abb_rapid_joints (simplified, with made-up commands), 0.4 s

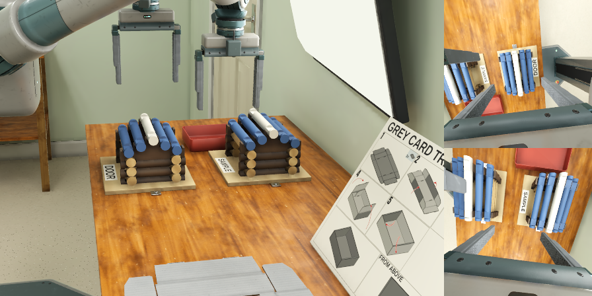R joints 125 37 -124 106 -66 73 -33, 580 -218 207, 0 0 -100, 100 0 0, 128. L joints 112 0 -87 108 111 -86 18, 396 -125 255, 0 0 -100, -100 0 0, 128. Torso joints 609. Base. Camera 218 -1682 620, 22 92 -33, 97 -22 2
T_ROB_R: MoveAbsJ [124.6,37.0,-123.6,106.1,-66.0,73.3,-32.6], v10, fine, tool0;
T_ROB_R: g_MoveTo 127.6;
T_ROB_L: MoveAbsJ [111.8,-0.1,-86.7,108.1,111.4,-86.2,18.3], v10, fine, tool0;
T_ROB_L: g_MoveTo 128.0;
Set_torso [609.1];
Set_base [0.0,0.0,0.0];

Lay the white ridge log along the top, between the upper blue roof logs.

T_ROB_L: MoveAbsJ [112.5,-0.1,-85.6,107.3,112.5,-87.3,17.8], v40, fine, tool0;
